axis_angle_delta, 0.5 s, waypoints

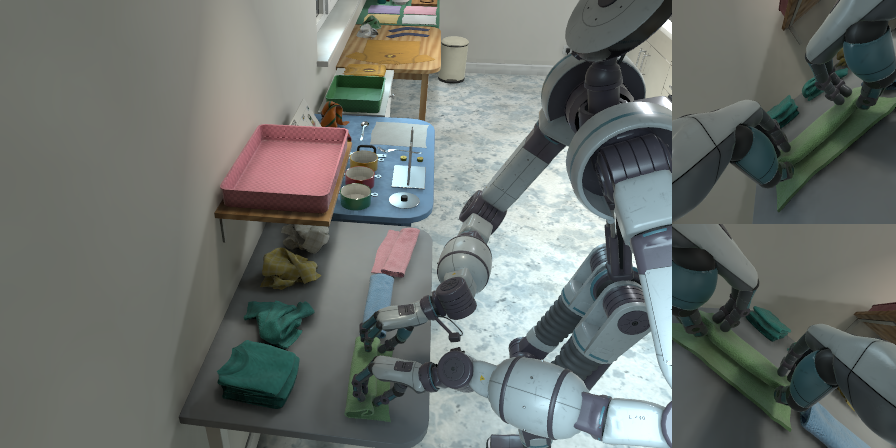R 527 203 780, 42 -1 -91, 89 18 41, 18, tips 21 38 153, 30 77 155, 6 77 155. L 522 364 777, 42 1 -91, -90 17 -41, 19, tips 22 -39 153, 30 -77 154, 6 -78 154. Base. Camera 456 1285 1892, 13 -82 -56, -99 -15 -1

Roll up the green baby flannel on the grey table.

right position: -0.9 0.0 0.3; rotation: 0.00 1.00 0.00 12.0; gripper: 1.8; thumb: 0.1 -0.1 0.0; index: 0.0 0.0 0.0; middle: 0.0 0.0 0.0
left position: -0.9 0.0 0.4; rotation: -0.01 1.00 0.01 12.0; gripper: 1.7; thumb: 0.0 -0.1 0.0; index: 0.0 0.1 0.0; middle: 0.0 0.0 0.0
base: 0.0 0.0 0.0
